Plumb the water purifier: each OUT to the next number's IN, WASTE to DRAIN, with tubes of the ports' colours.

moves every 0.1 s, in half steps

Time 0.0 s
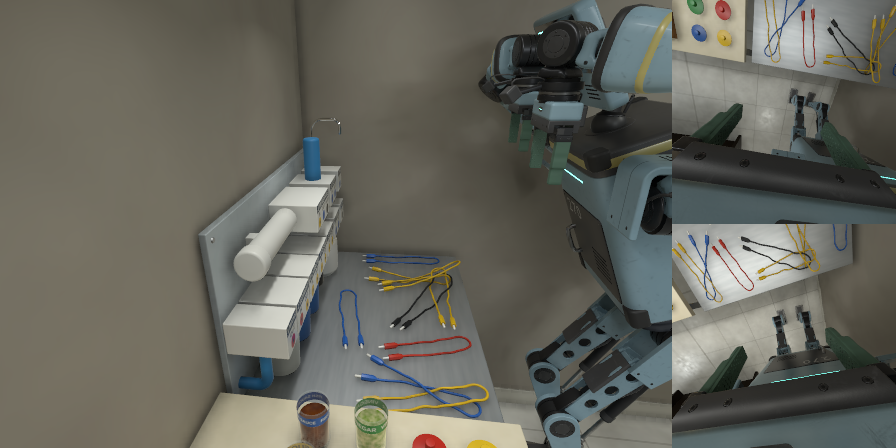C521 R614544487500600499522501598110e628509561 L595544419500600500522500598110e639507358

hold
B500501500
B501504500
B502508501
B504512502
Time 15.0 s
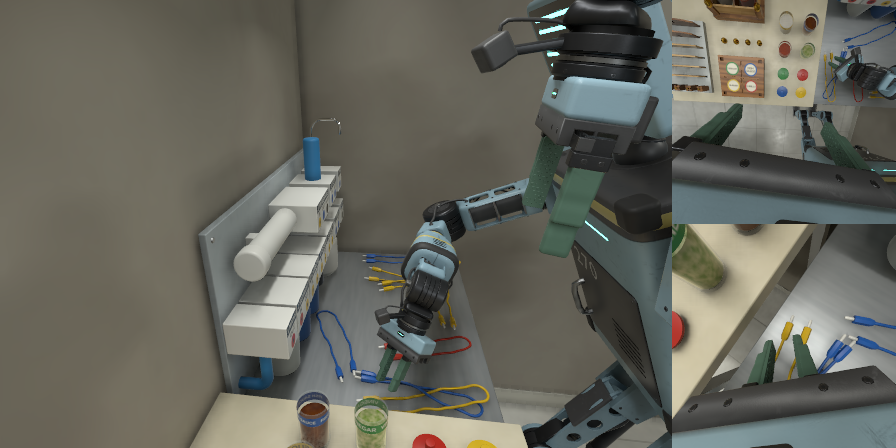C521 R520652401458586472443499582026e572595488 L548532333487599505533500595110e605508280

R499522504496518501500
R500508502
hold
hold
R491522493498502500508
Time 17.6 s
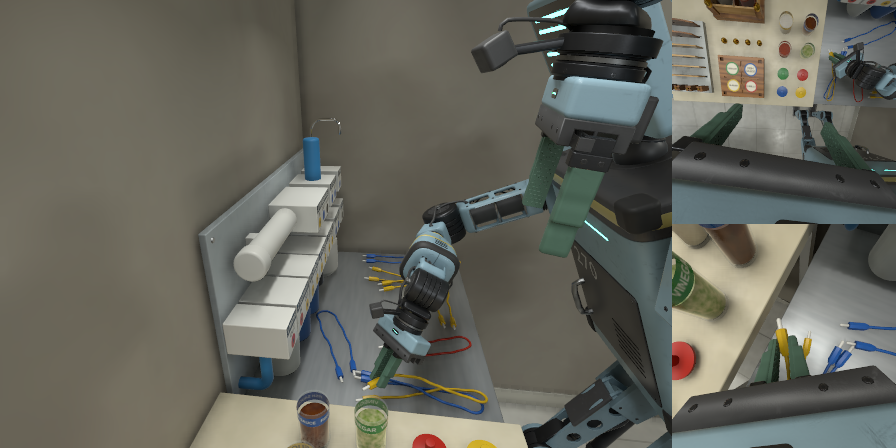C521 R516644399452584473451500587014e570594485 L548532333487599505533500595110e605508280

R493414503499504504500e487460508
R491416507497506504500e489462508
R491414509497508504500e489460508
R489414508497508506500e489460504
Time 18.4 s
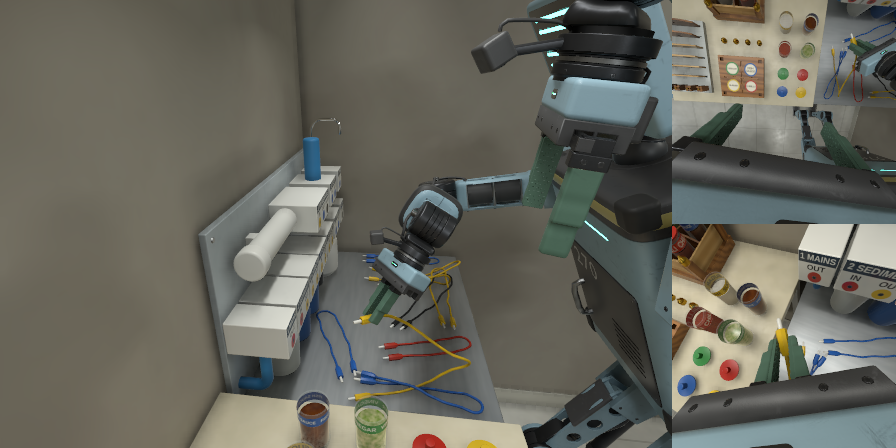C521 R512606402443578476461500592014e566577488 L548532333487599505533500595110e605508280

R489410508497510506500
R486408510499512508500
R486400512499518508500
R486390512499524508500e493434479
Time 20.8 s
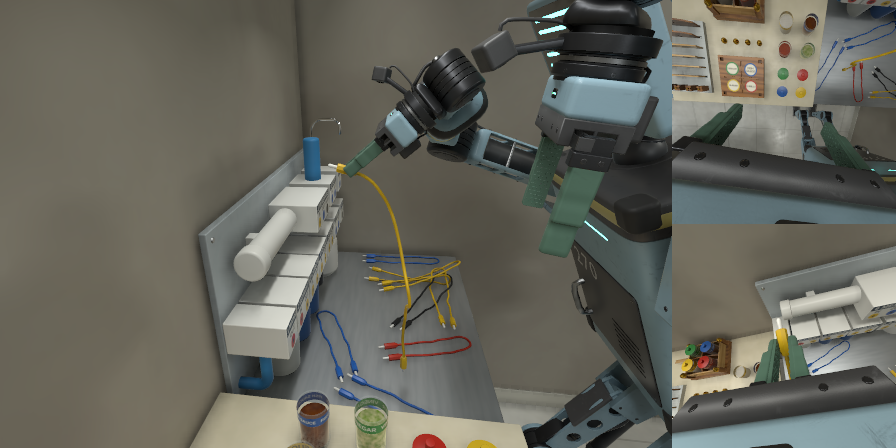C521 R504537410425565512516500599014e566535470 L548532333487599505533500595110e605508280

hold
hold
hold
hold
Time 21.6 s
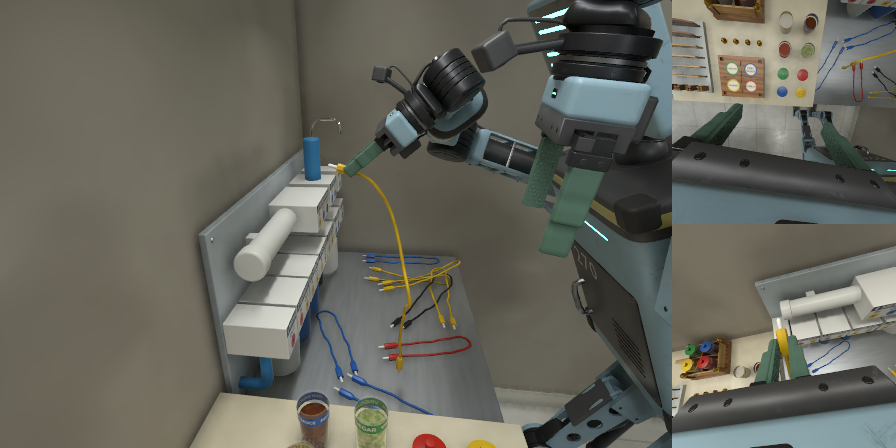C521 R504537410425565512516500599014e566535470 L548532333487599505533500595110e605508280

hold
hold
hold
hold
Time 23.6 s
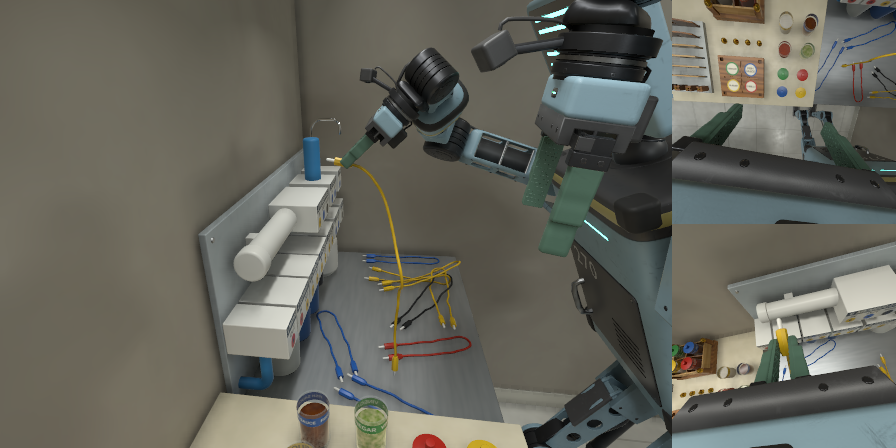C521 R502538434430571511515500599014e569538489 L548532333487599505533500594110e605508280

R495510618500502488500
R495508618498500488500
R495508618498500488500
R495508618499500490500e531512561
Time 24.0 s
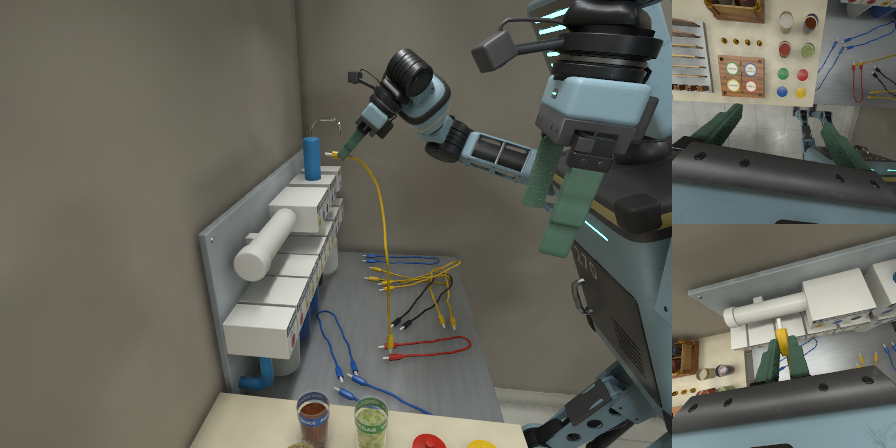C521 R501540460437577510516500599014e574543504 L548532333487599505533500595110e605508280

R495508617499502490500e536504558
R495508615497502490500e533506549
R497516603497500490500
R497526587499500492500
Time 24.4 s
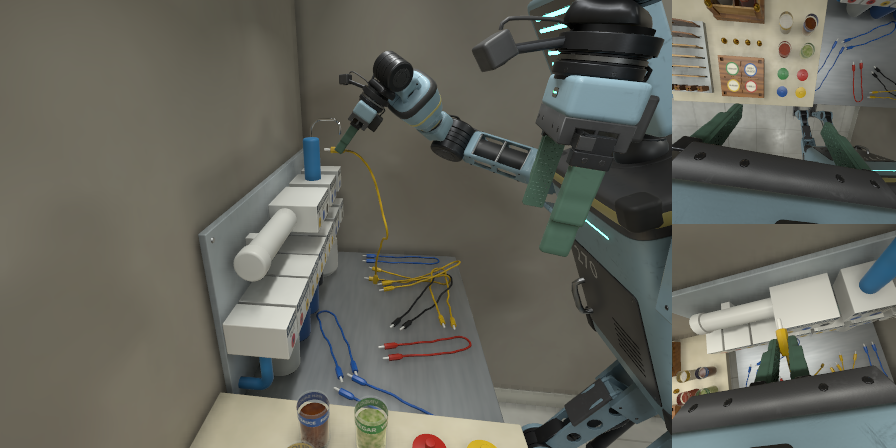C521 R500543484443582509516500599014e581545515 L548532333487599505533500594110e605507280

R499544564501500492500
R500554540
R502570516500500498500
R504580501
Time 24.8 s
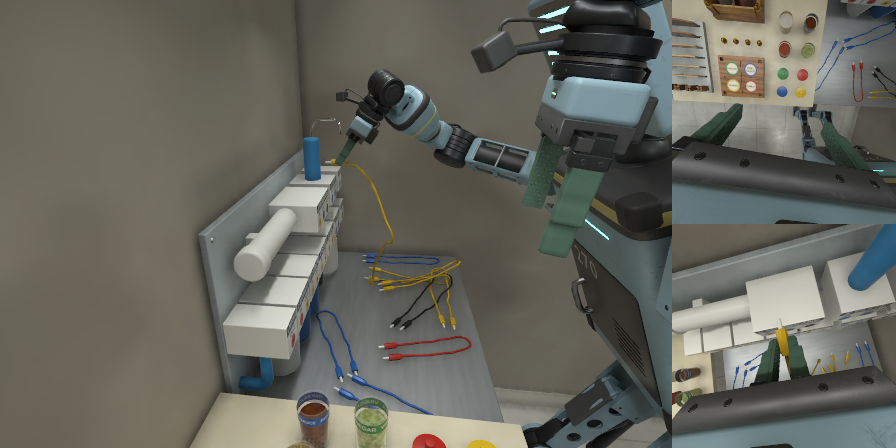C521 R500555494446583509516499599014e585552522 L548532333487599505533500595110e605508280

R506588485
R508594475e512544516
R511598463e510544512
R515600454e507548507
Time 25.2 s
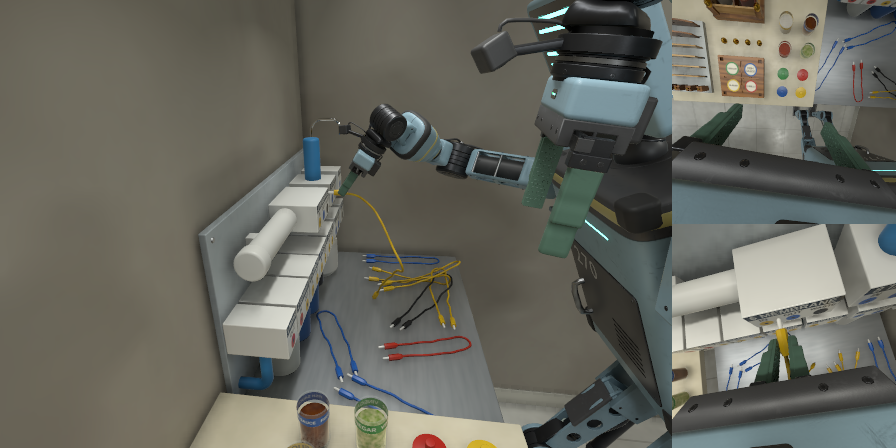C521 R502575489446584509516499599014e588563525 L548532333487599505533500595110e605508280

R516602446498500500500e502550500
R519606440e499552494
R519604436e497550490
R519606436e494550485
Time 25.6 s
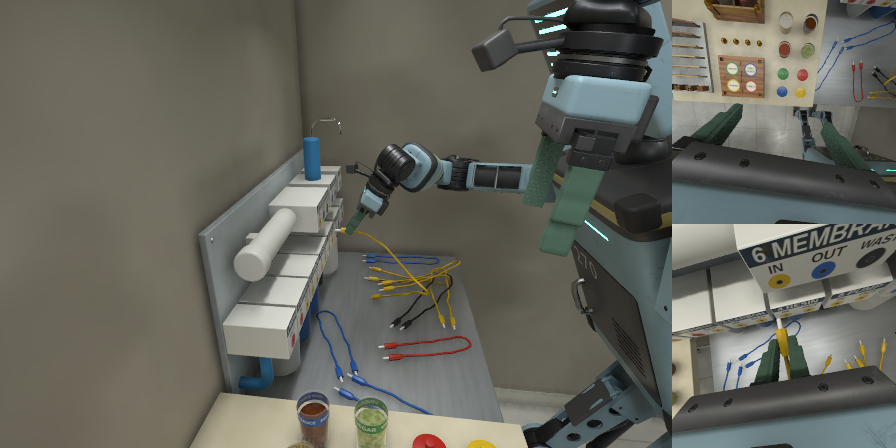C521 R506598477446584509516500599014e588574524 L548532333487599505533500594110e605508280

R517608438
R512600443
R490582460
R465562479
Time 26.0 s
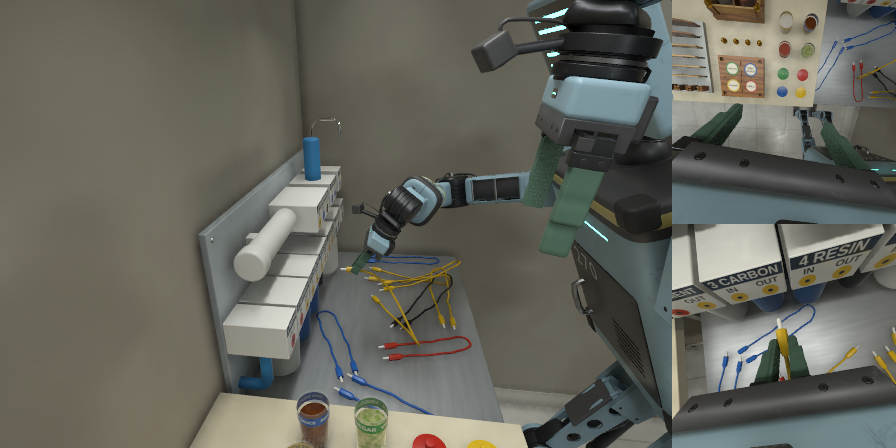C521 R507619465446584509516500599014e585585519 L548532333487599505533500595110e605508280

R458538494
R463520503
R479506505
hold
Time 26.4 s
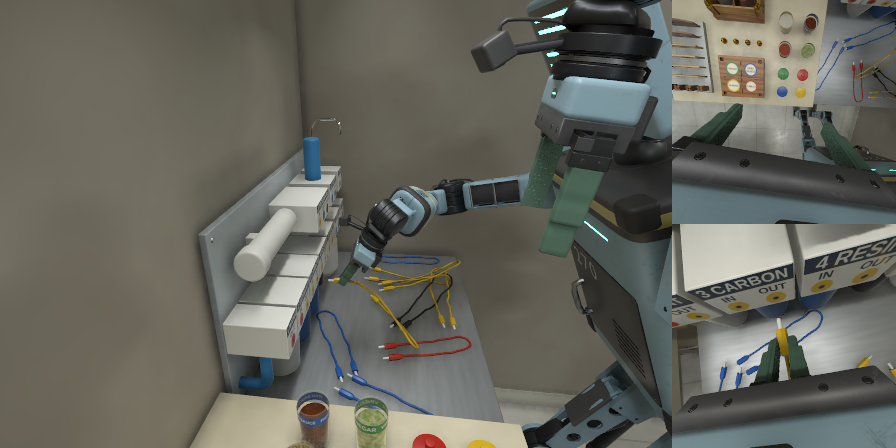C521 R499625465446584509516500599014e583587515 L548532333487599505533500595110e605508280

R500498500
hold
hold
R477498505
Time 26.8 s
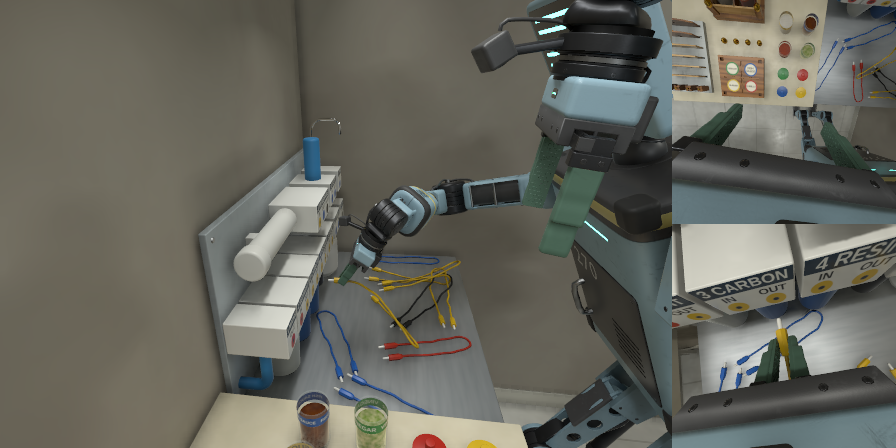C521 R499625465446584509516500599014e583587515 L548532333487599505533500595110e605508280

R458498510e486488486
R460498508
R471500506
R471502506
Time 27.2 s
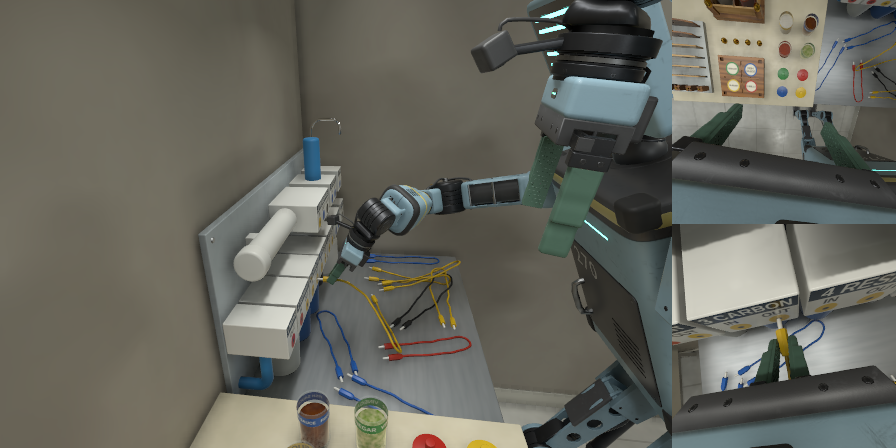C521 R492625467447584509516500599014e580585511 L548532333487599505533500595110e605508280

R463498505
R457500506
R454500507
R458500508 L492502501500500500500
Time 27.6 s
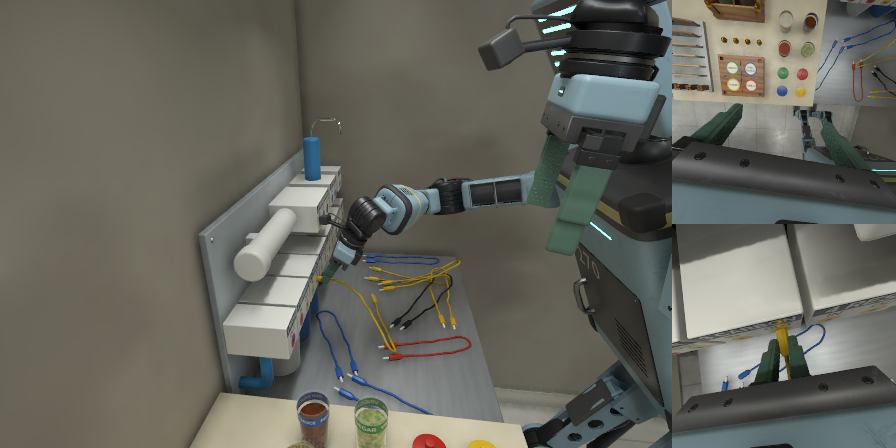C521 R488625467449586509516499599014e577585507 L549532333487599505533500594110e605508280

R463500507
R481500503
R500500502
R502500500
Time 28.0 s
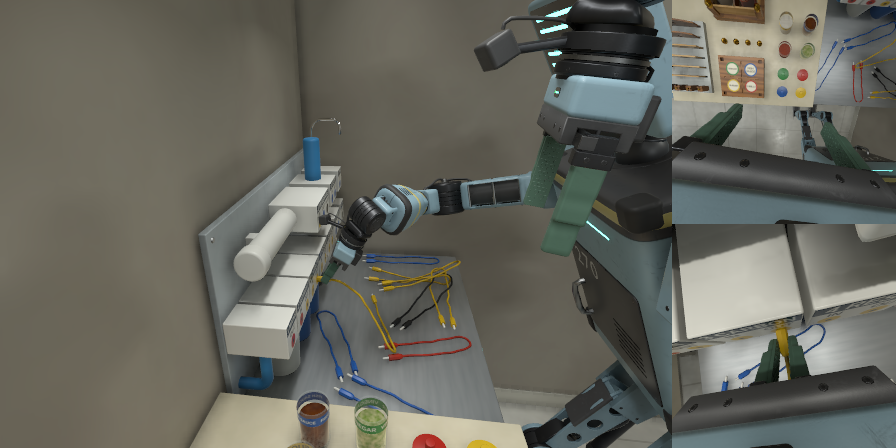C521 R488625467448585509516499599014e578585509 L548532333487599505533500595110e605508280

R502498498
R500498498
hold
R500498498500498502512
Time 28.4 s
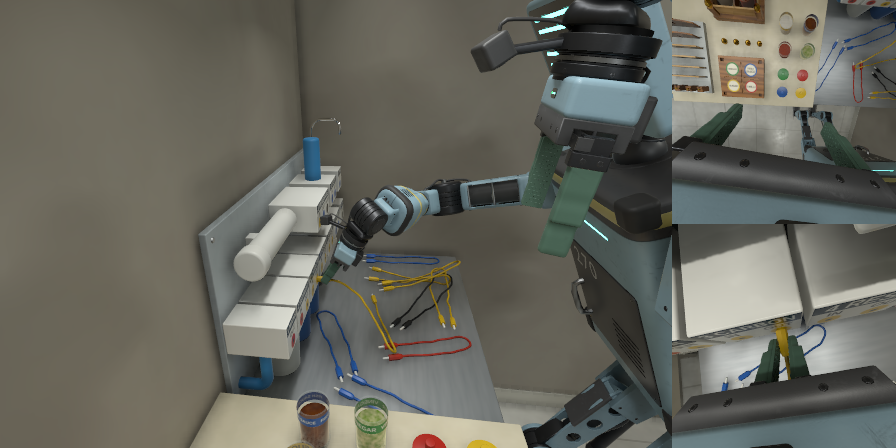C521 R488625467447584509516500599014e578585509 L547532333487599505533500595110e605508280

hold
hold
hold
R502498502 L500500500
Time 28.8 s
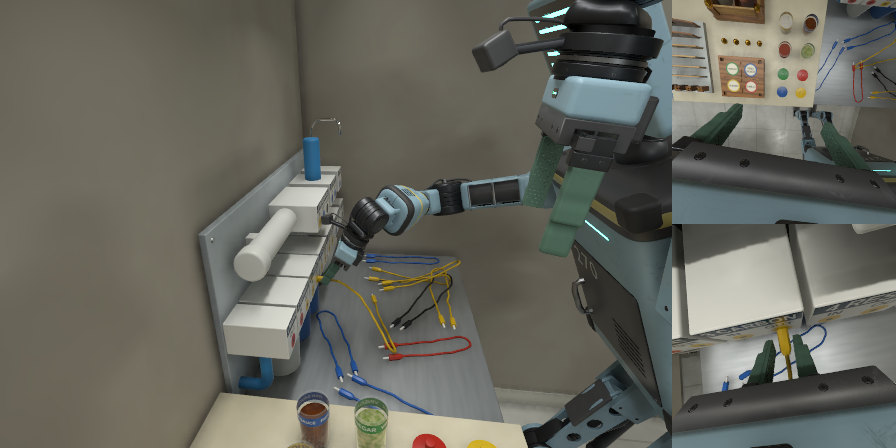C521 R489624467446584508515500599026e579586509 L548532333487599505533500595110e605508280

R510484499
R525468498500504500500e504482515
R550456493500512500500
R574456495500524500500
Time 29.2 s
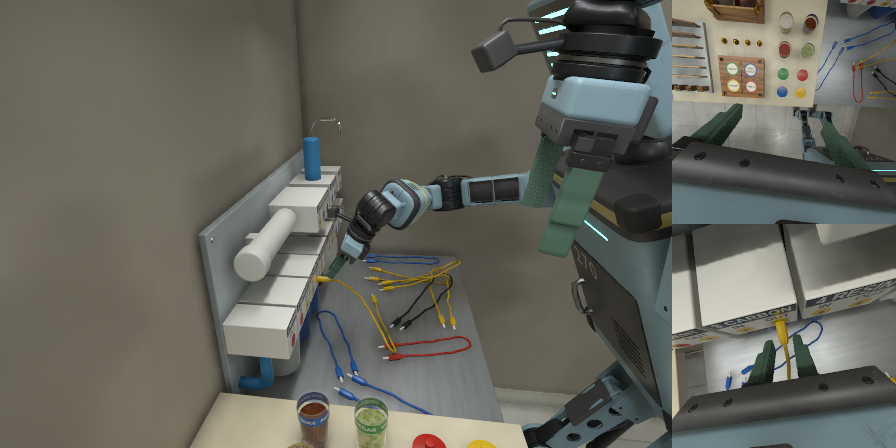C521 R494618466447584511519500598026e580583512 L548532333487599505533500595110e605508280

R588476507500540500500
R591500525500554498500
R576526558500560498500e523516522
R556544587500560498500e534518531
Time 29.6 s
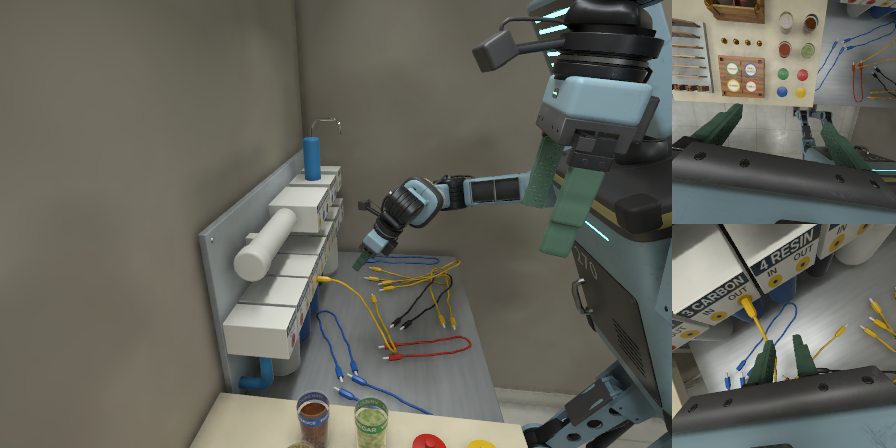C521 R512617472454584528553500585026e584585517 L548532333487599505533500595110e605508280

R547554604498560498500e541522534
R546558604498560498500e542524530
R540566589498558498500e534528519
R532576569500558500500e522534503
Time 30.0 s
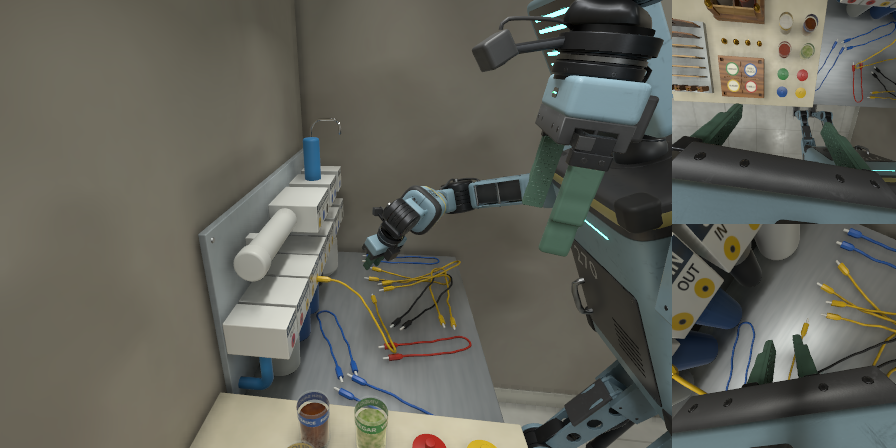C521 R522630493472585544584500554026e592590523 L548532333487599505533500595110e605508280

R522592544500558500500e505542482
R514600518498554500500e493548467
R509584505500542500500e491542466
R506556501500528500500
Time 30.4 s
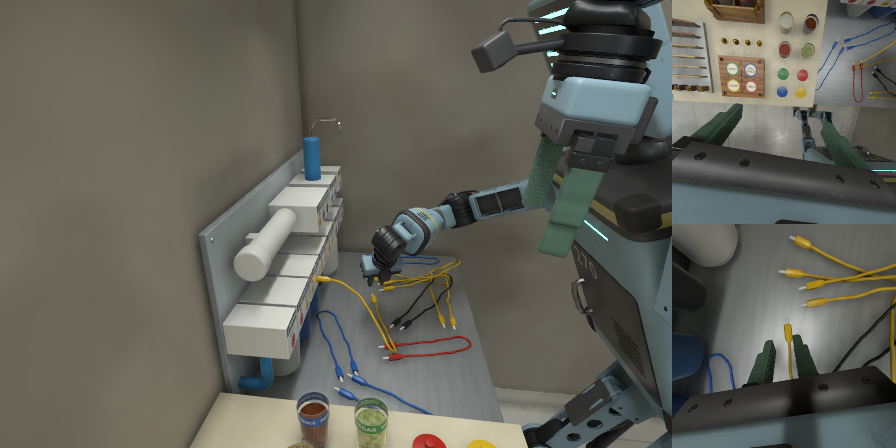C521 R526650499491586551599500517026e592599518 L548532333487599505533500595110e605508280

R502526500500514500500
R500508500
hold
hold
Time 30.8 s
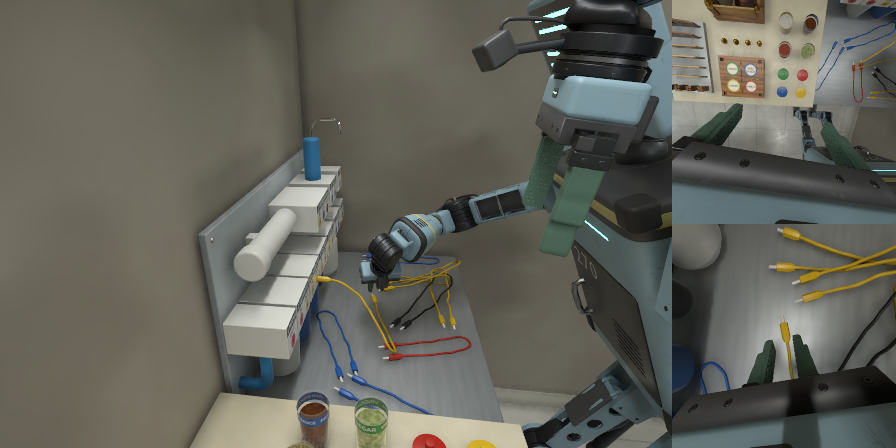C521 R526654499494586551599500511026e592601516 L548532333487599505533500595110e605508280

R499512506
R498526512502500500500
R499544520
R497552522504500501500
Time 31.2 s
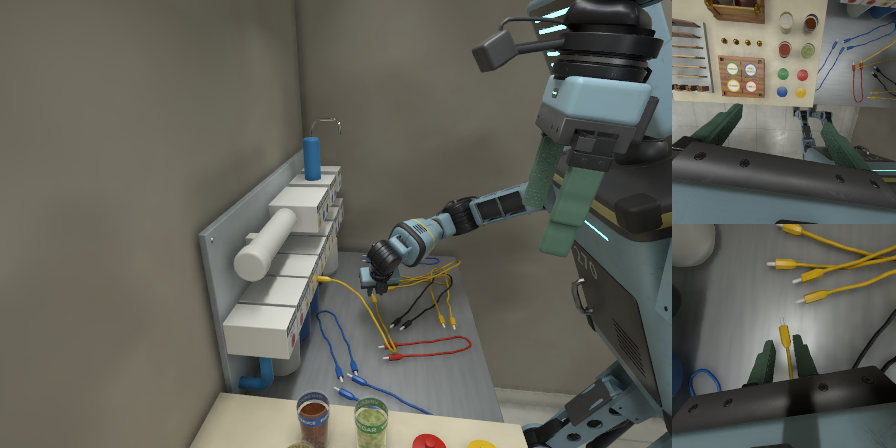C521 R526661503495585552599500511026e593603516 L548532333487599505533500595110e605508280

R499548522
R498536516
R498524512
R499514506
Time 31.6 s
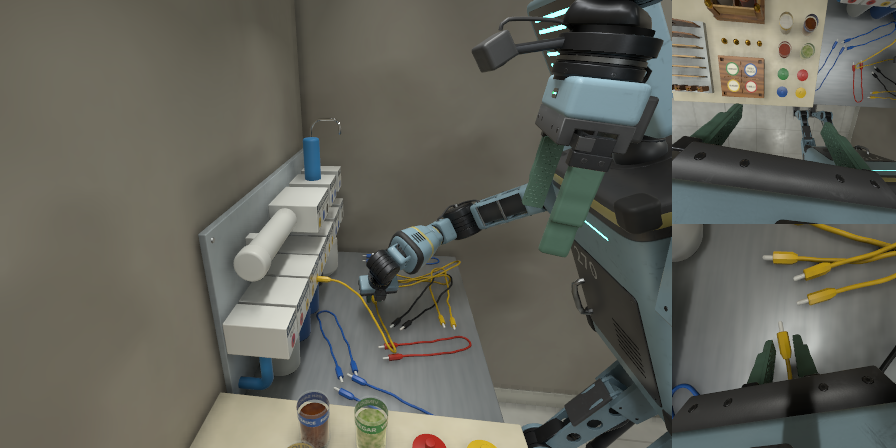C521 R525668506495584553599500511026e594606514 L548532333487599505533500595110e605508280

R500506502
hold
R500500498500500500475
hold
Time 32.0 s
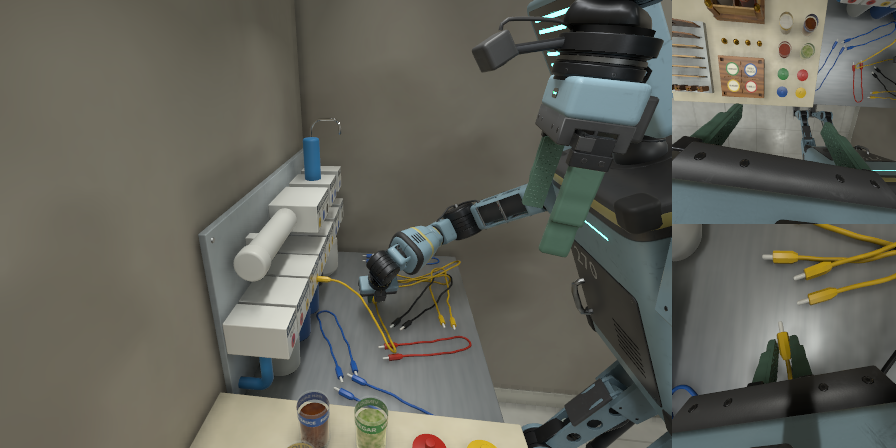C521 R525668506494584554599500511014e594606514 L548532333487599505533500595110e605508280

R500500500
hold
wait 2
R500476498e497486508
R499450494500496500500e496476516
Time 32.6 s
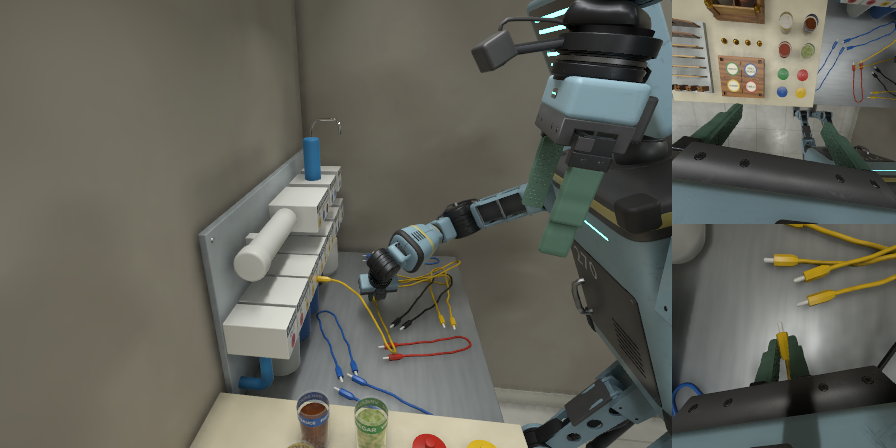C521 R525664506494584553599500511013e594605515 L548532333487599505533500595110e605508280

R496428487500480500500e500468524
R492418485500464500500e507464533
R486414482500448500500e511458538
R483418481500438498500e517456539
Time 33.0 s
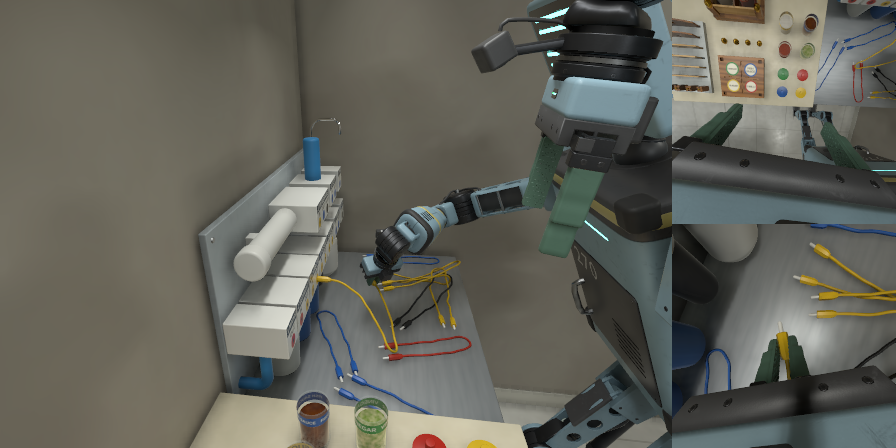C521 R523647502478584549591500541013e595597522 L548532333487599505533500595110e605508280

R479420477500434500500e517456537
R476428470500434500500e515458533
R473438462500434500500
R467446451500434500500
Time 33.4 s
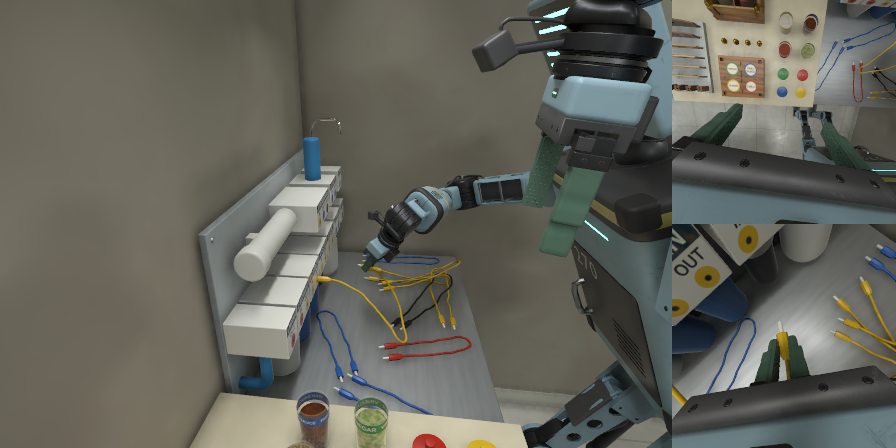C521 R518632495456584533560500580013e598588529 L548532333487599505533500595110e605508280

R461460438500434500500
R455468433500436500500
R445476446500448500500
R436484464498462500500
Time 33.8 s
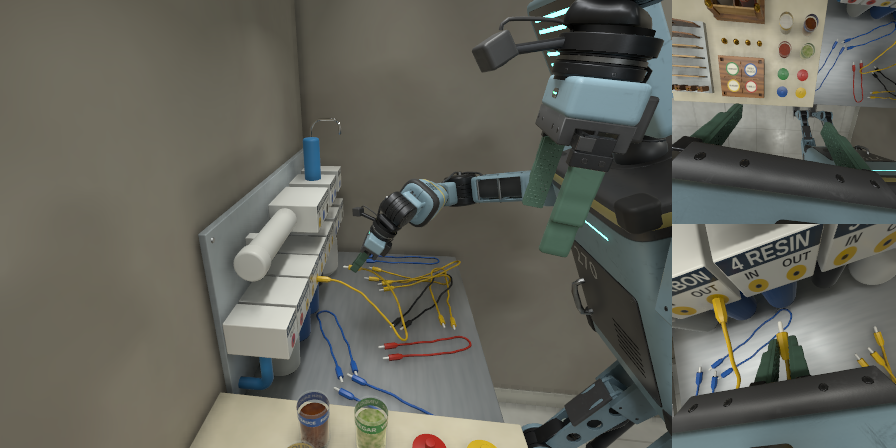C521 R507625482447584512521500598014e595585527 L548532333487599505533500595110e605508280

R440492485498480500500e469488477
R452498499
R473500504
hold
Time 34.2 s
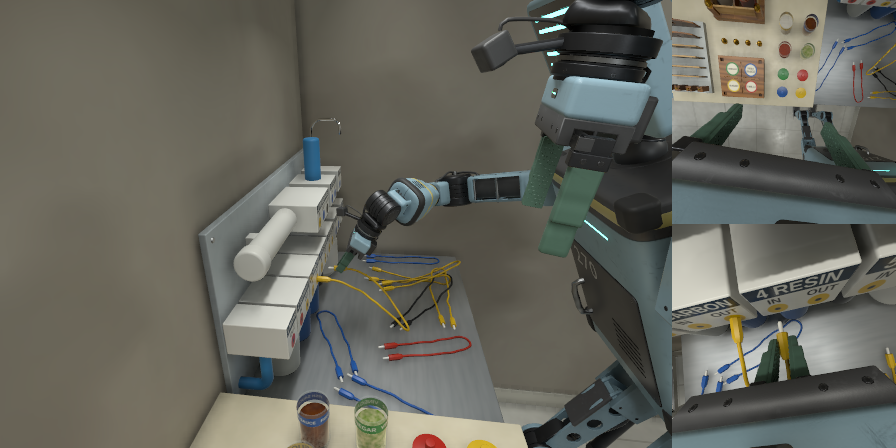C521 R498625482446584508516500599014e590584523 L548532333487599505533500595110e605508280

hold
hold
R490500503
R477500505
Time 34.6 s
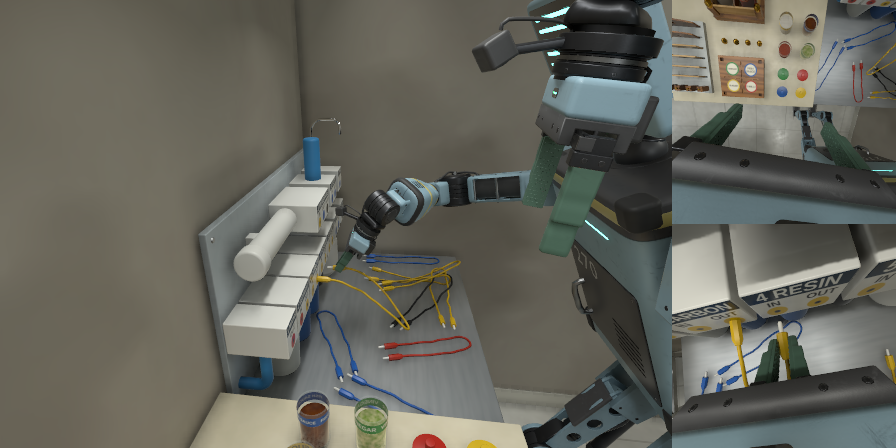C521 R497624482446584508516500599014e589584523 L548532333487599505533500595110e605508280

R473500504
R475500504
R471500504
R465500505
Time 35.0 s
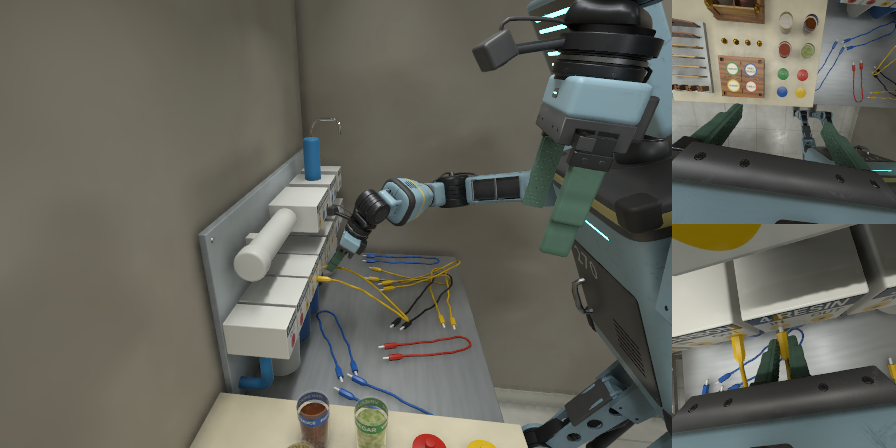C521 R491625483447584508516500599014e586583520 L548532333487599505533500595110e605508280

R459500506
R454500507
R459500506
R463500507
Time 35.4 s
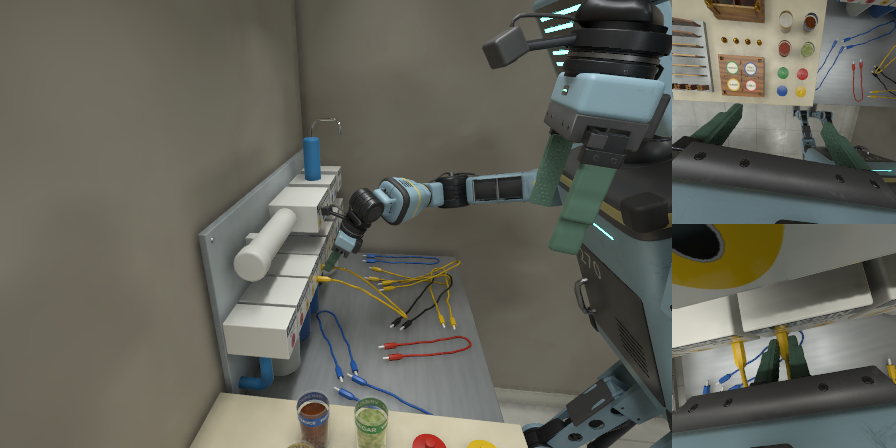C521 R490625483450586508516500599014e583583516 L550531333487599505533500594110e605508280

R483500504
R502500500
R504498499
R502498498501498504500
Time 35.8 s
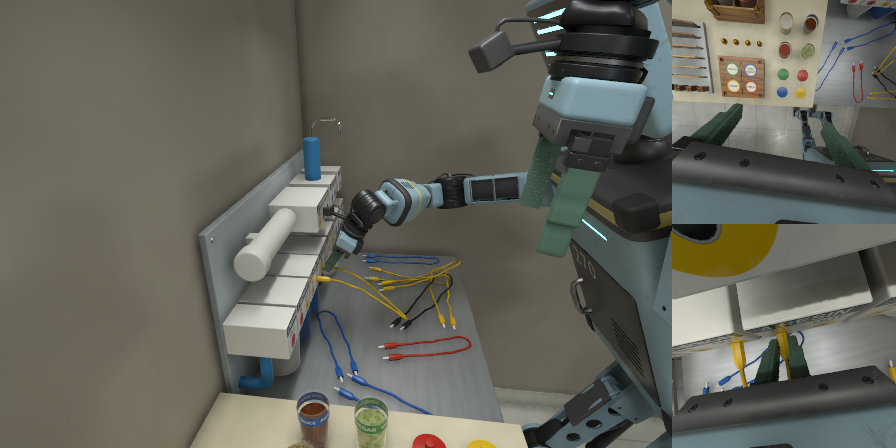C521 R490625483447584509516500599014e585584518 L547532333487599505533500595110e605508280

Re501494504
hold
hold
R502498498500500502512
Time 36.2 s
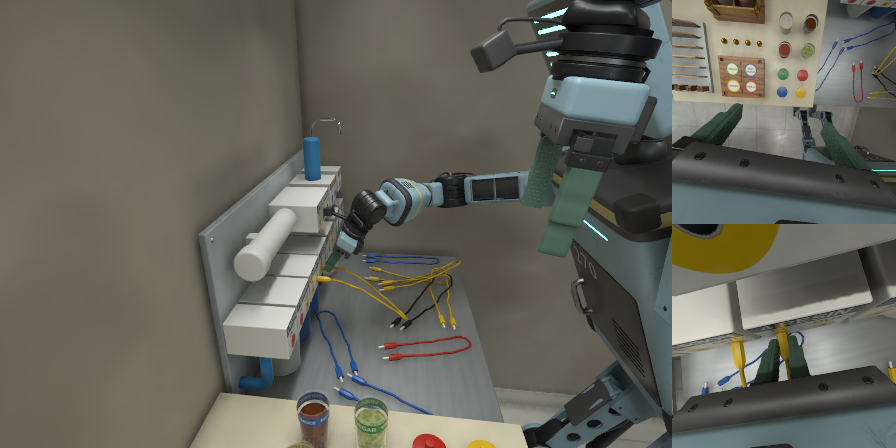C521 R490625483447584509516500599014e585583519 L547532333487599505533500595110e605508280

hold
hold
hold
R502498500
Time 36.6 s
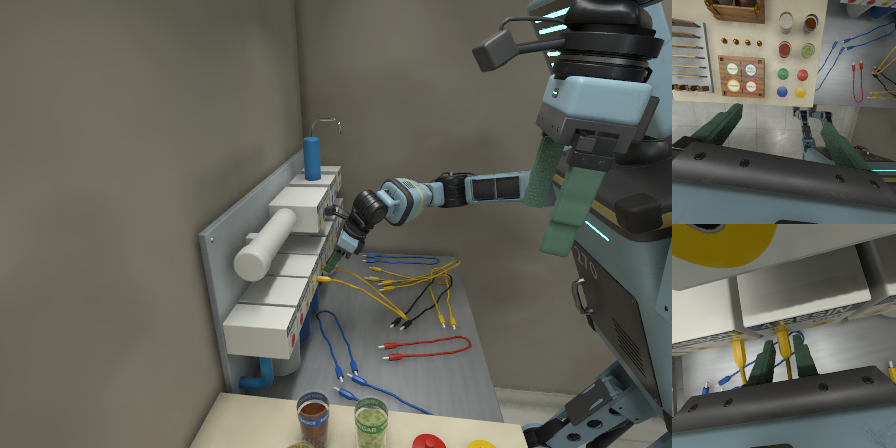C521 R490624483446584509516500599026e585583519 L548532333487599505533500595110e605508280

R512482498
R527464496
R554456492500496500500
R580460489500492498500
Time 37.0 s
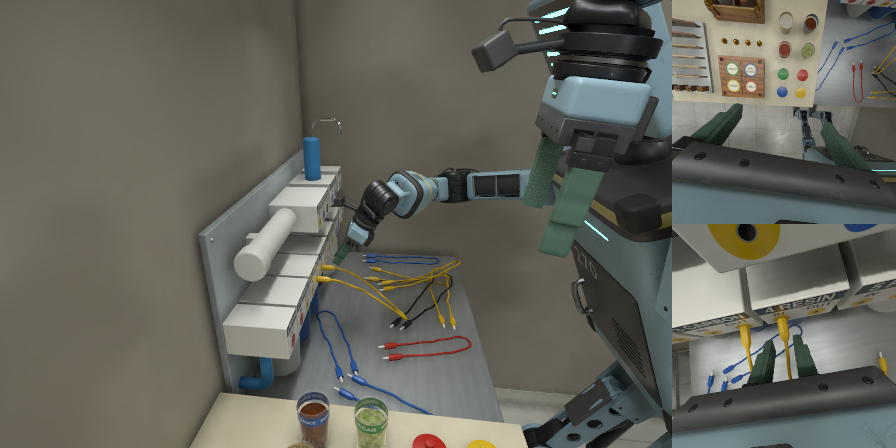C521 R499617481446584508514500599026e588581523 L548532333487599505533500595110e605508280

R597476500500490498500
R602498519498488498500e578490562
R594520550498486498500e596488564
R582534579501486496500
